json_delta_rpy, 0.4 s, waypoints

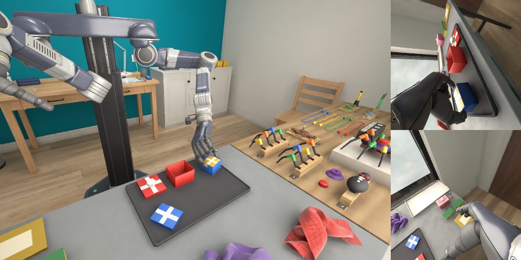R 582 -88 272, 24 62 -75, 72 -63 -29, 96, tips 15 -12 123, 21 106 124, 4 106 125, -13 107 122, -28 104 102. L 518 381 46, 53 38 -76, -59 81 -1, 39, tips 15 -10 124, 15 -85 126, 6 -44 74, -10 -40 66, -21 -39 60. Base. Camera 1029 140 451, -84 29 -45, 31 95 4

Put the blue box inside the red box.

{"right": {"position": {"x": 0.1, "y": 0.0, "z": 0.0}}, "left": {"position": {"x": -0.5, "y": -0.6, "z": 14.0}, "rotation": {"roll": 0.0, "pitch": 0.1, "yaw": -0.1}, "grip": 0.24, "thumb": {"thumb_x": 0.0, "thumb_y": -6.0, "thumb_z": 0.0}, "index": {"index_x": 0.0, "index_y": 5.0, "index_z": 0.0}, "middle": {"middle_x": 0.0, "middle_y": 0.0, "middle_z": -3.0}, "ring": {"ring_x": 0.0, "ring_y": 0.0, "ring_z": -4.1}, "little": {"little_x": 1.0, "little_y": 0.0, "little_z": -3.0}}, "base": {"forward": -0.2, "left": 0.0, "turn_left": 0.0}}
